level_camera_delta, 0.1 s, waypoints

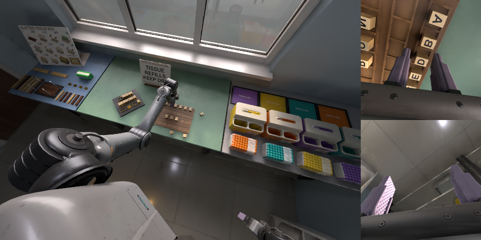R 346 765 -236, 0 100 0, -71 0 71, 94. L -57 788 491, 0 100 0, 14 0 99, 36. Base. Head 45 66. Camera 1653, 0 91 41, 100 0 0

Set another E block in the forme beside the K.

R500500500 L548502494500511500501 B500500500 E495501
